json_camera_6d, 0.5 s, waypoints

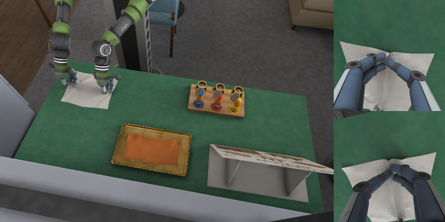R -502 -146 1174, -2 49 87, 26 -84 48, 0, tips 0 -2 144, 12 10 146, -12 12 146. L -304 -107 1157, -2 49 87, -15 86 -49, 0, tips 0 2 144, 12 -15 146, -12 -13 146. Base. Camera 979, 2 -50 -86
{"right": {"position": [-0.502, -0.146, 1.174], "rotation": [-0.966, -0.233, 0.110, 0.257, -0.840, 0.477], "gripper": 0.000, "thumb": [0.000, -0.002, 0.144], "index": [0.012, 0.010, 0.146], "middle": [-0.012, 0.012, 0.146]}, "left": {"position": [-0.304, -0.107, 1.157], "rotation": [0.988, 0.143, -0.057, -0.153, 0.861, -0.486], "gripper": 0.000, "thumb": [0.000, 0.002, 0.144], "index": [0.012, -0.015, 0.146], "middle": [-0.012, -0.013, 0.146]}, "base": [0.000, 0.000, 0.000]}

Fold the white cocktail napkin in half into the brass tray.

{"right": {"position": [-0.504, -0.155, 1.161], "rotation": [-0.966, -0.233, 0.109, 0.257, -0.840, 0.478], "gripper": 0.001, "thumb": [0.000, 0.007, 0.139], "index": [0.012, 0.001, 0.143], "middle": [-0.012, 0.005, 0.143]}, "left": {"position": [-0.300, -0.116, 1.144], "rotation": [0.988, 0.143, -0.059, -0.153, 0.860, -0.486], "gripper": 0.000, "thumb": [0.000, -0.008, 0.139], "index": [0.012, -0.005, 0.143], "middle": [-0.012, -0.004, 0.143]}, "base": [0.000, 0.000, 0.000]}
